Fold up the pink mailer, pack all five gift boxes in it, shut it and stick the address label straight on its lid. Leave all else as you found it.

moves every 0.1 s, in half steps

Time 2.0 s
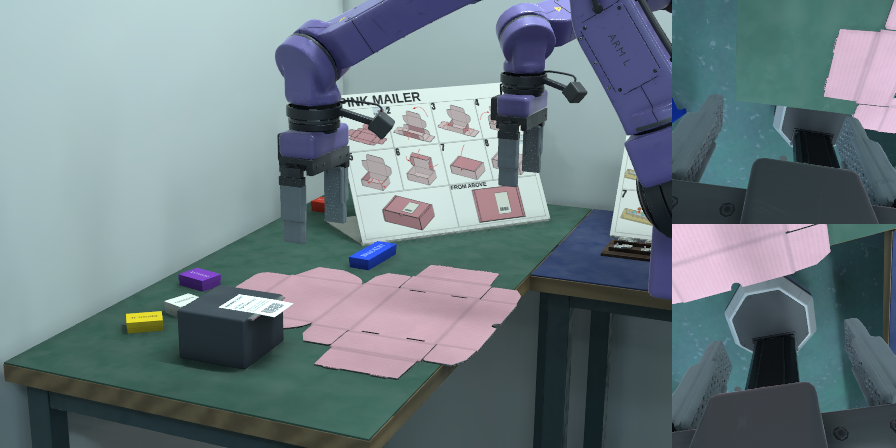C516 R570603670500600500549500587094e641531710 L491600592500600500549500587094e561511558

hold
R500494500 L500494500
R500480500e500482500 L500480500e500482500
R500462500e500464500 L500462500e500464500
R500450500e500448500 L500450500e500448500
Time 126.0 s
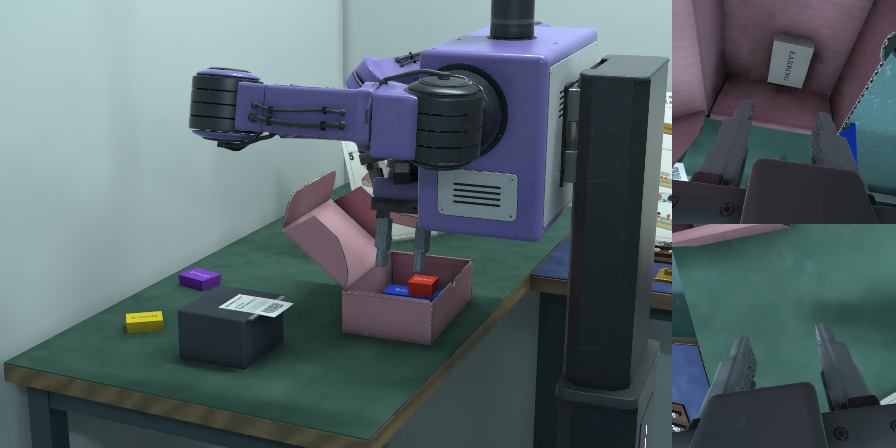C516 R528627721522594474411530533051e590566772 L522630650490597477592500462049e462561612

L464394421482486496500e488410412
L459402412471484493530e495414406
L457404410466482491500e504420401
L447410419472480487500e507434382
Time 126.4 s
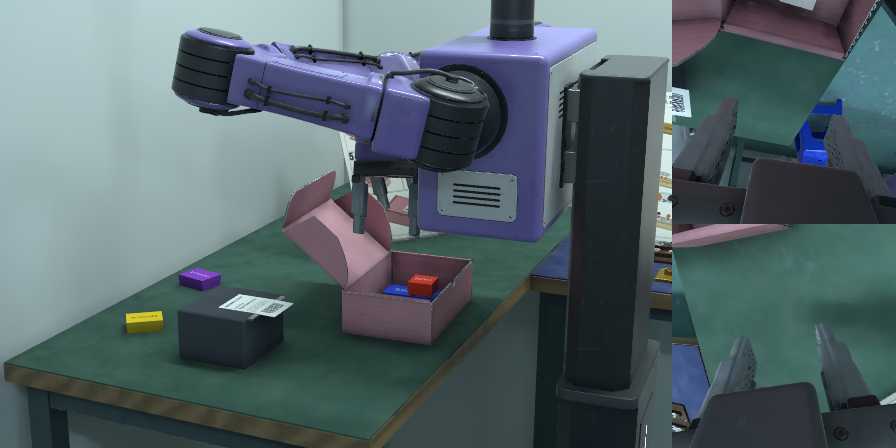C516 R528627721522594474411530533051e590566772 L515613637495594466595494470079e460547597

L428418435486478487500e512458360
L418436458502480491500e514482361
L419460483514484498500e513506387
L424480504522490506500
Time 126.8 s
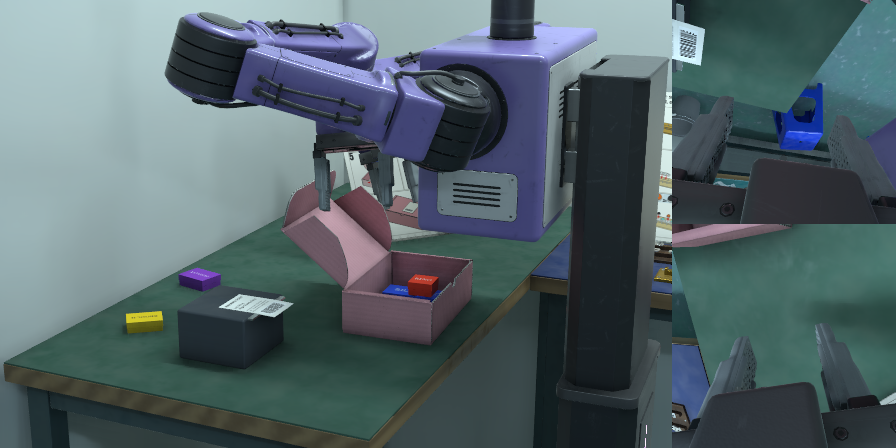C516 R528627721522594474411530533051e590566772 L504602629504593464597488481079e462543575

L430492517526492512500
L422494527528492513500
L403494533531490514500
L384494538528486513500e507536457
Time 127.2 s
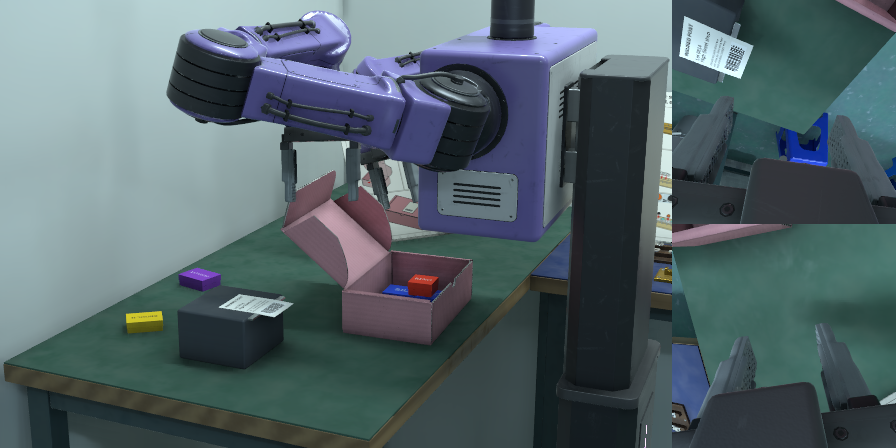C516 R528627721522594474411530533051e590566772 L491601633500598479599497484079e463547565

L370494542522484511500e500536477
L367494545514482506500e494530500
L366494547511480503500e491522513
L368494546509480502500e489518520
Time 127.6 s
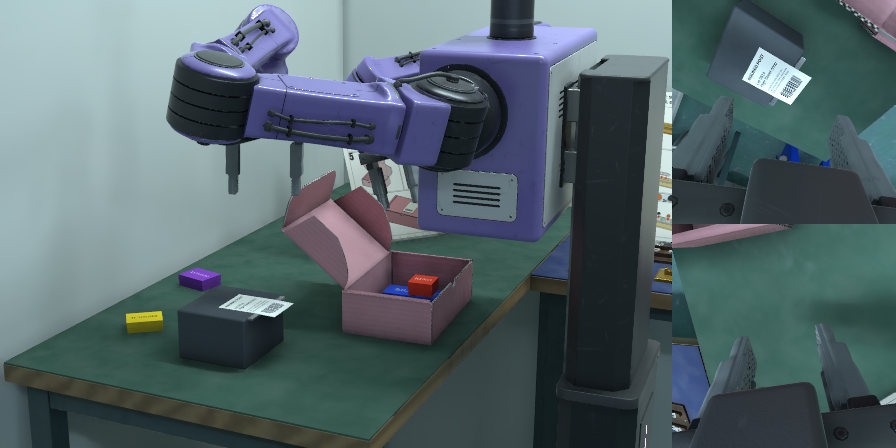C516 R528627721522594475411530533051e590565772 L470599640498599489600502494079e463552563

L367494545508480500500e487516528
L367494545508480500500e485516537
L367494545510480499500e485516543
L368496546511480501500e485518550
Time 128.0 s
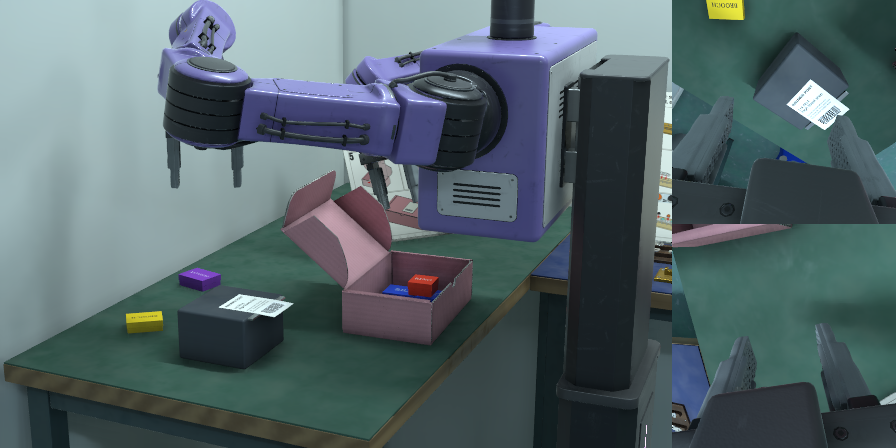C516 R528627721522594475411530533051e590566772 L448598647500600494600501505079e461554568

L368498546511480501500e485516558
L381520541509482502500e486524556
L405554532507486502500e488538547
L435594522e491556529
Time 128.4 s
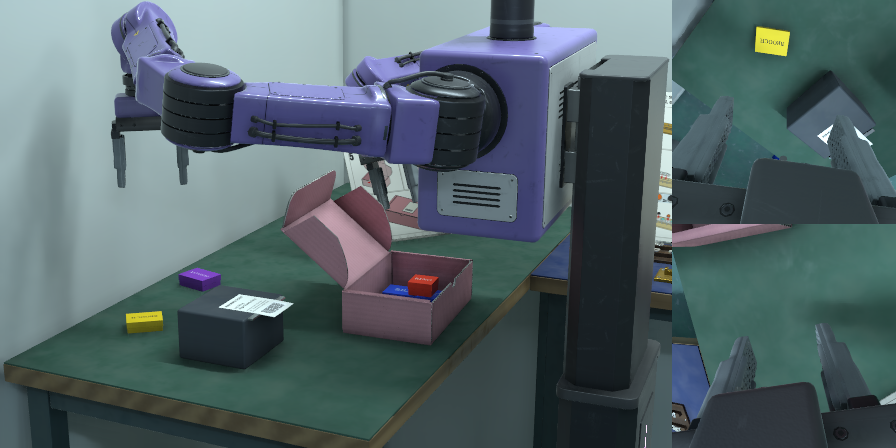C516 R528627721522594475411530533051e590566772 L429601654500600498599500515079e458558577

L466620511502496501500e497566513
L485634504502498501500e500570500
L496638501e502570499
L500636500e505566496
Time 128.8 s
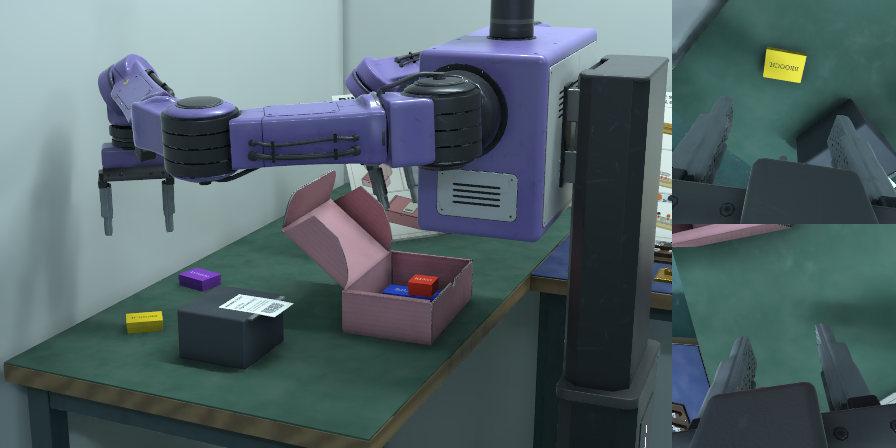C516 R528627721522594474411530533051e590566772 L424621656500600499598500517079e458568579

L502626501e506560500
L502600501
L502562501
hold
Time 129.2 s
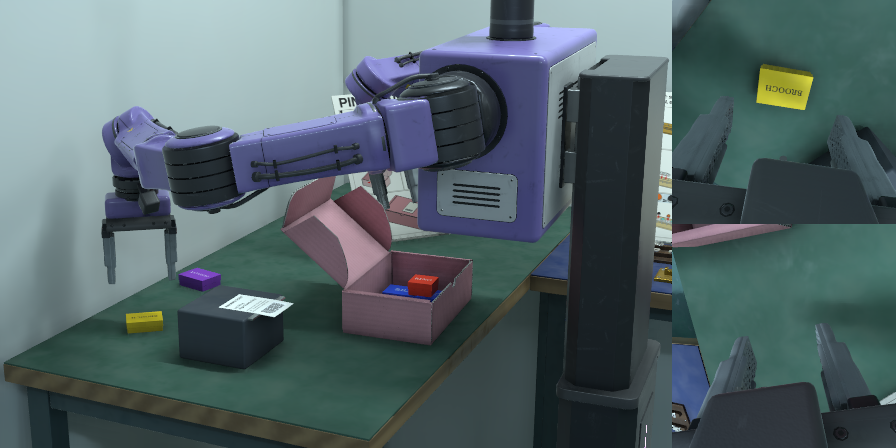C516 R528627721522594474411530533051e590566772 L424638656500600499598500517079e459576580

hold
hold
hold
L500540500500498500500
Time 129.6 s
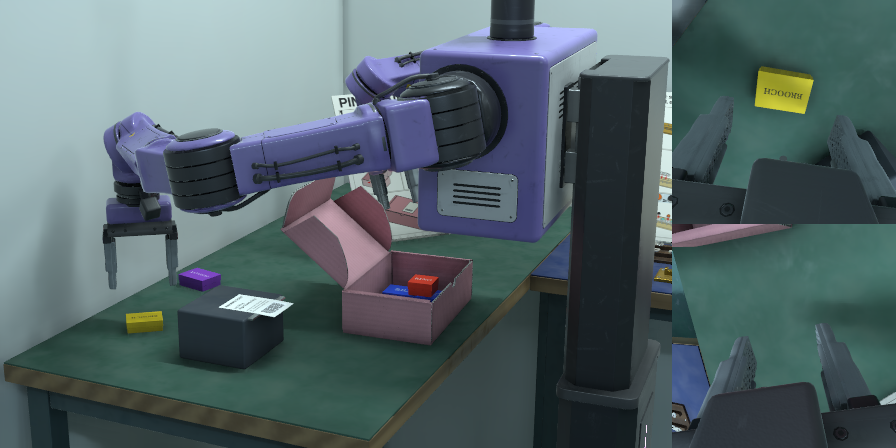C516 R528627721522594474411530533051e590566772 L424639656500600500598500517079e459577580

L500576500502496499500e506536507
L502594499e508544508
L500582500e508540508
L499552498
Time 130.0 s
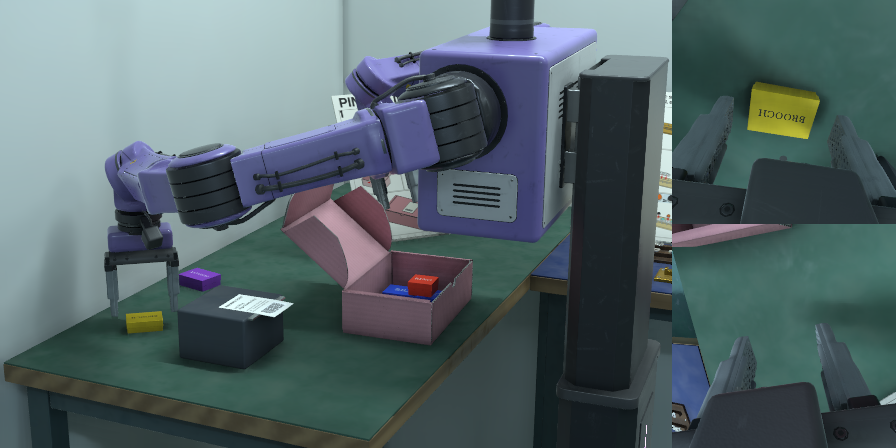C516 R528627721522594474411530533051e590566772 L424652656500600500598500519079e460582581

L502526499
hold
hold
hold
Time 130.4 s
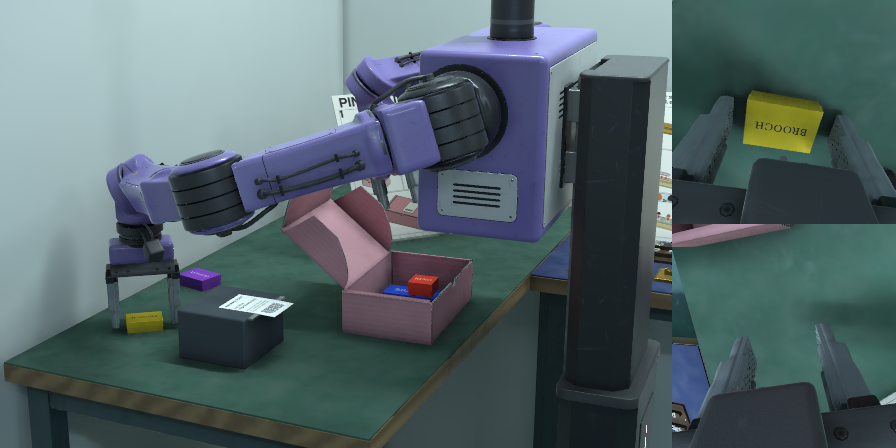C516 R528627721522594474411530533051e590566772 L424655656500600500598500519079e460584581

L500500500500500500471
hold
hold
hold
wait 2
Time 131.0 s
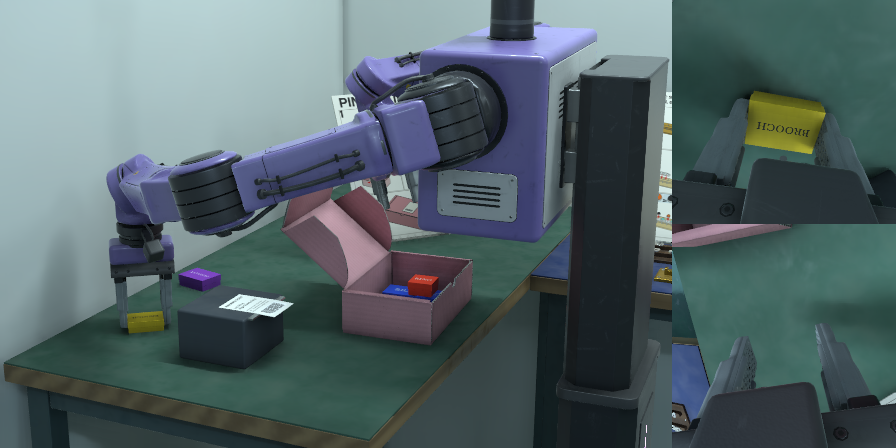C516 R528627721522594474411530533051e590566772 L424655656500600500598500519054e460584581

L498456501
L498410499e491460490
L498372499e489446489
L503362497498500499500e492440486
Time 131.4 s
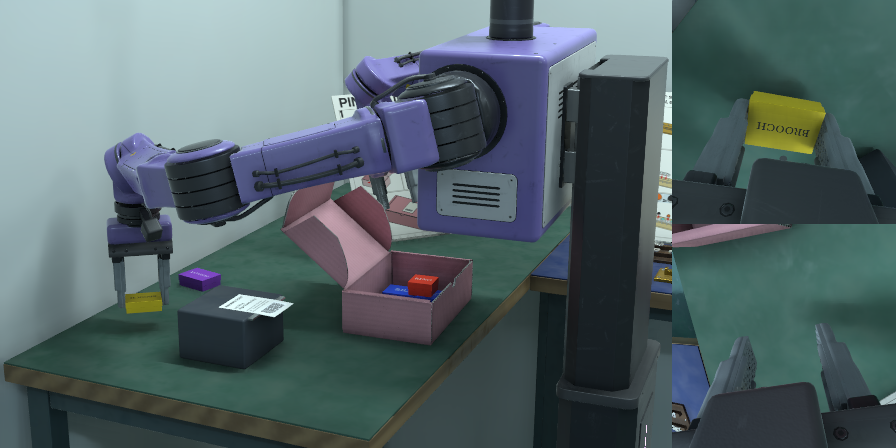C516 R528627721523594474411530533051e590566772 L424644656500600501598500519054e459579579

L515364494498502499500e492440488
L532374489498504499500e496442478
L565406478499510498500e503456458
L596442465499514498500e509470442
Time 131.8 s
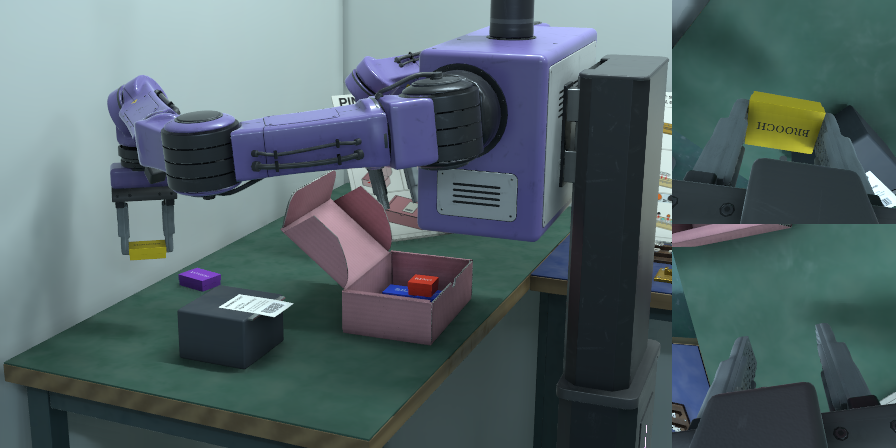C516 R528627721523594474411530533051e590566772 L428624654500600500599500517054e458570576

L621470457499518498500e516484429
L632486454498520499500
L634490453498520499500
L634494453498520499500e521488438
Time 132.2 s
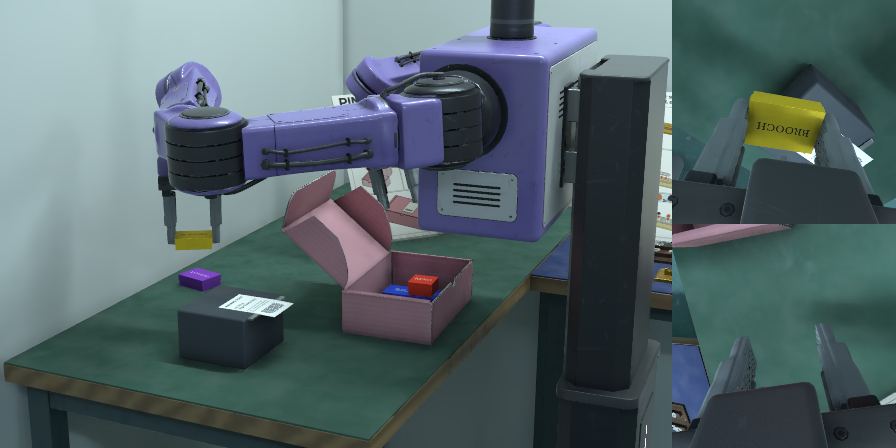C516 R528627721522594474411530533051e590565772 L448620647499600500600501507054e461567564

L634494453499520498500e522494444
L636494452499522498500e521496455
L636492452499522496500e519492462
L632494454494520493500e512490474
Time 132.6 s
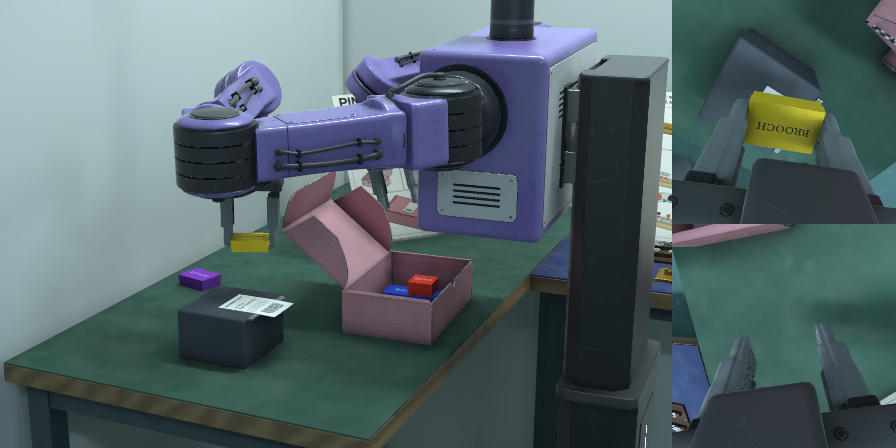C516 R528627721522594474411530533051e590566772 L470619640499600500600501495054e465566556

L614494461488516487500e501490498
L593496468481514482500
L578496473477512477500
L570496475475512478500
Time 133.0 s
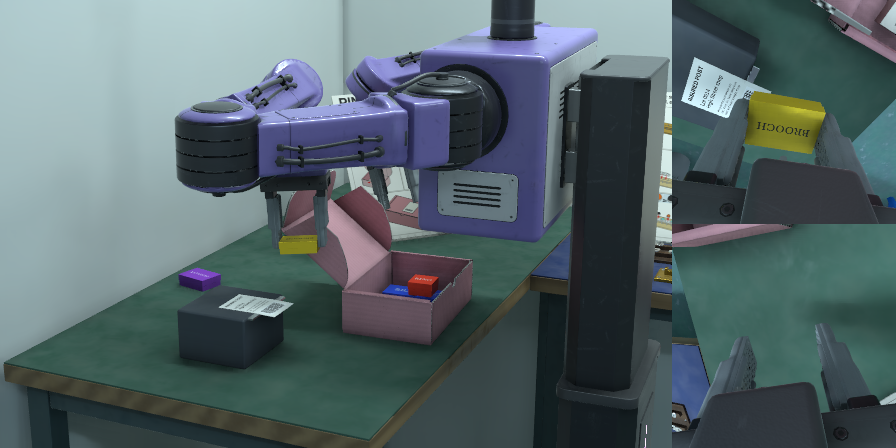C516 R528627721522594474411530533051e590566772 L487618634507599492599492487054e464564556

L568496475473510478500
L568496477474510480500e482488548
Re502502499 L566496478472510483500
L569498481473512485500
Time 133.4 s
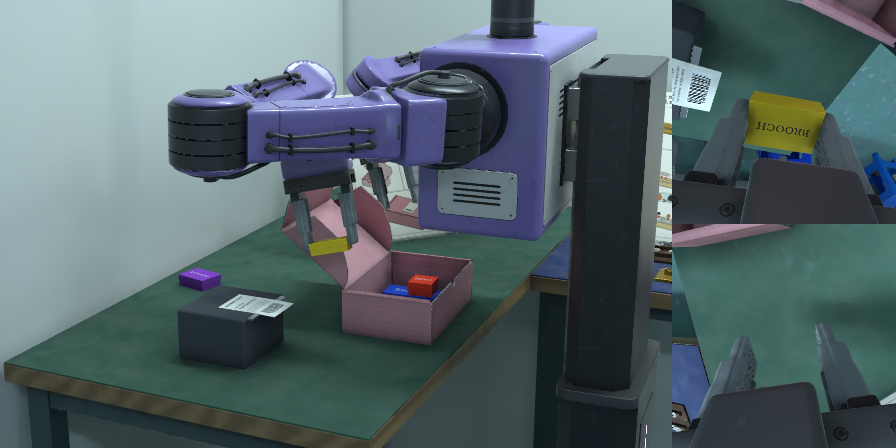C516 R528627721522594474411530533051e590565772 L498617630517596477596479483054e461562563

L581504501478514494500
L593510522482518503500
L582514544496516509500
L561518556509512512500e492504606
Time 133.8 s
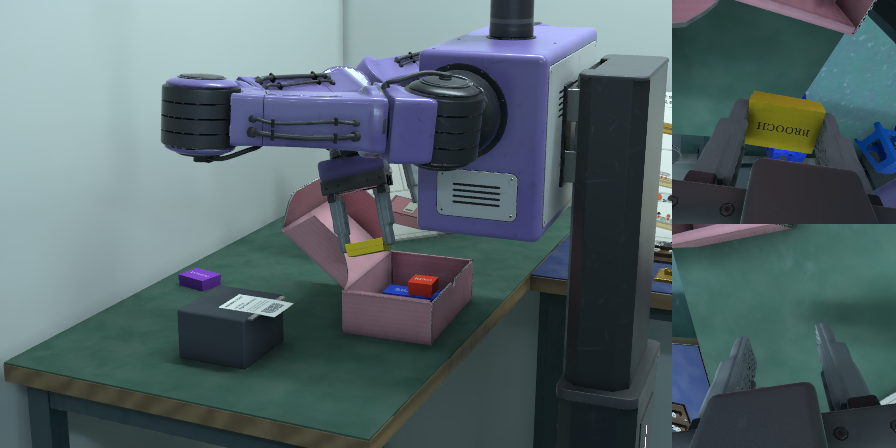C516 R528627721523594475411530533051e590566772 L511618632515593465594477477054e458559581

L542518561520508513500e496518576
L531518560525508514500
L527518561528508511500
L528518563529506509500
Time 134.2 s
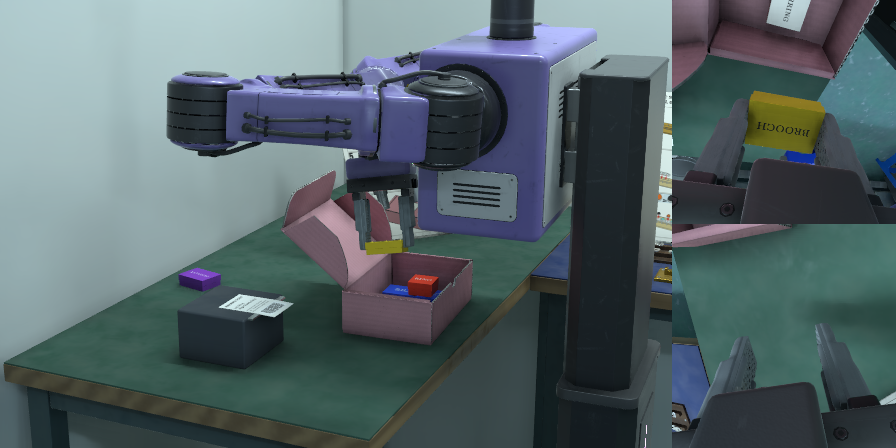C516 R528627721523594475411530533051e590566772 L517621641506597475595487470054e458561594

Re500500500 L528518565531506508500e505532540
L529518567533506508500e507538542
L537528581533508506500e512544559
L542540594528510503500e521550577
